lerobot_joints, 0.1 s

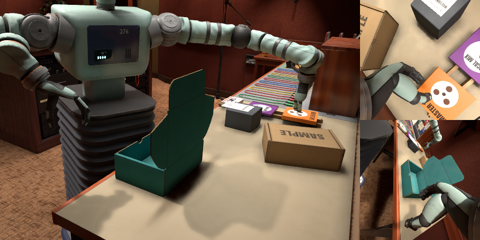R joints 21 94 -20 134 111 -49 -16, 368 -245 984, 17 0 -99, 35 94 6, 62, tips 12 3 104, 18 77 105, 4 76 105. L joints 51 81 -53 57 116 -98 -44, 427 644 915, -32 63 -71, -32 63 71, 35, tips 13 -15 104, 17 -64 105, 4 -63 105. Torso joints 255. Base. Camera 1092 -427 1278, -75 55 -36, 57 82 4
{"right_j1.pos": 20.9, "right_j2.pos": 94.3, "right_j3.pos": -19.5, "right_j4.pos": 134.1, "right_j5.pos": 111.4, "right_j6.pos": -48.5, "right_j7.pos": -15.5, "right_grip.pos": 76, "right_thumb_x.pos": 12.3, "right_thumb_y.pos": 2.5, "right_thumb_z.pos": 104.1, "right_index_x.pos": 17.6, "right_index_y.pos": 76.9, "right_index_z.pos": 105.2, "right_middle_x.pos": 3.6, "right_middle_y.pos": 76.4, "right_middle_z.pos": 105.3, "left_j1.pos": 51.4, "left_j2.pos": 80.6, "left_j3.pos": -52.5, "left_j4.pos": 57.3, "left_j5.pos": 115.7, "left_j6.pos": -98.2, "left_j7.pos": -44.5, "left_grip.pos": 44, "left_thumb_x.pos": 12.7, "left_thumb_y.pos": -15.3, "left_thumb_z.pos": 104.5, "left_index_x.pos": 17.3, "left_index_y.pos": -63.6, "left_index_z.pos": 105.4, "left_middle_x.pos": 3.9, "left_middle_y.pos": -62.8, "left_middle_z.pos": 105.1, "t1.pos": 254.9, "forward.pos": 0.0, "left.pos": 0.0, "turn_left.pos": 0.0}

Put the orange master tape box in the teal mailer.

{"right_j1.pos": 21.2, "right_j2.pos": 94.1, "right_j3.pos": -19.7, "right_j4.pos": 134.0, "right_j5.pos": 111.4, "right_j6.pos": -48.7, "right_j7.pos": -15.4, "right_grip.pos": 76, "right_thumb_x.pos": 12.4, "right_thumb_y.pos": 2.6, "right_thumb_z.pos": 104.1, "right_index_x.pos": 17.6, "right_index_y.pos": 77.4, "right_index_z.pos": 104.5, "right_middle_x.pos": 3.5, "right_middle_y.pos": 76.2, "right_middle_z.pos": 105.3, "left_j1.pos": 51.5, "left_j2.pos": 79.6, "left_j3.pos": -52.9, "left_j4.pos": 56.2, "left_j5.pos": 114.7, "left_j6.pos": -97.8, "left_j7.pos": -44.5, "left_grip.pos": 44, "left_thumb_x.pos": 12.9, "left_thumb_y.pos": -16.0, "left_thumb_z.pos": 104.4, "left_index_x.pos": 17.3, "left_index_y.pos": -63.7, "left_index_z.pos": 105.3, "left_middle_x.pos": 3.9, "left_middle_y.pos": -62.4, "left_middle_z.pos": 105.1, "t1.pos": 254.9, "forward.pos": -0.1, "left.pos": -0.3, "turn_left.pos": 0.0}
